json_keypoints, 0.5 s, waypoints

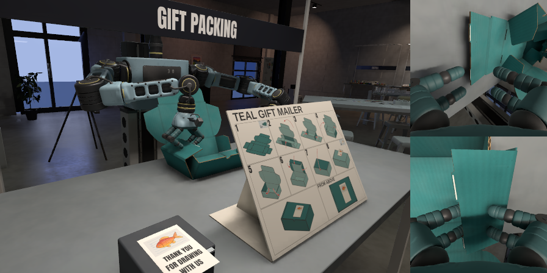R 480 -130 72, 1 -9 -100, -2 -100 9, 27, tips 19 -24 109, 19 20 105, -19 19 104, -19 -24 110. L 474 263 62, 2 -67 -74, 2 -74 67, 38, tips 19 27 112, 19 -27 111, -19 -27 112, -19 27 111. Base. Camera 1175 -595 349, -75 61 -26, 62 78 3
{"right": {"points": [479.4, -119.6, 191.8, 480.8, -106.5, 70.3, 479.7, -153.5, 74.3], "thumb": [18.6, -23.8, 109.2], "index": [18.6, 19.6, 105.0], "middle": [-18.6, 19.0, 104.4], "ring": [-18.6, -24.1, 109.6]}, "left": {"points": [472.4, 343.8, 151.1, 474.6, 241.6, 81.9, 473.7, 284.7, 42.7], "thumb": [18.6, 27.4, 111.6], "index": [18.6, -27.1, 111.4], "middle": [-18.6, -27.3, 111.5], "ring": [-18.6, 27.0, 111.5]}, "base": [0.0, 0.0, 0.000]}

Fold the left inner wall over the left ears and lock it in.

{"right": {"points": [481.8, -121.7, 189.4, 484.0, -105.5, 67.9, 482.8, -155.6, 71.6], "thumb": [18.6, -23.4, 109.0], "index": [18.6, 23.8, 109.2], "middle": [-18.6, 24.0, 109.8], "ring": [-18.6, -23.6, 109.2]}, "left": {"points": [474.0, 343.2, 151.6, 476.2, 241.1, 82.2, 475.2, 284.2, 43.1], "thumb": [18.6, 26.9, 111.4], "index": [18.6, -27.5, 111.2], "middle": [-18.6, -28.0, 111.5], "ring": [-18.6, 27.2, 111.5]}, "base": [0.2, -0.1, 0.000]}
